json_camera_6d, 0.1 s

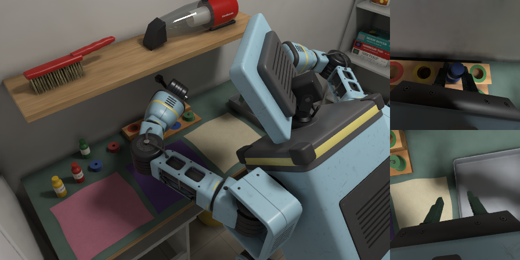R 215 -140 1300, -21 56 80, 72 -46 51, 57. L -131 -103 1325, -30 18 94, 88 -33 35, 31. Base. Camera 881, -1 -74 -67
{"right": {"position": [0.215, -0.140, 1.300], "rotation": [-0.656, -0.690, 0.306, 0.725, -0.462, 0.511], "gripper": 0.057}, "left": {"position": [-0.131, -0.103, 1.325], "rotation": [-0.368, -0.928, 0.057, 0.879, -0.327, 0.348], "gripper": 0.031}, "base": [0.000, 0.000, 0.000]}

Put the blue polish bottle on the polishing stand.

{"right": {"position": [0.215, -0.140, 1.301], "rotation": [-0.656, -0.690, 0.306, 0.725, -0.463, 0.511], "gripper": 0.057}, "left": {"position": [-0.131, -0.097, 1.330], "rotation": [-0.368, -0.928, 0.058, 0.879, -0.327, 0.348], "gripper": 0.027}, "base": [0.000, 0.000, 0.000]}
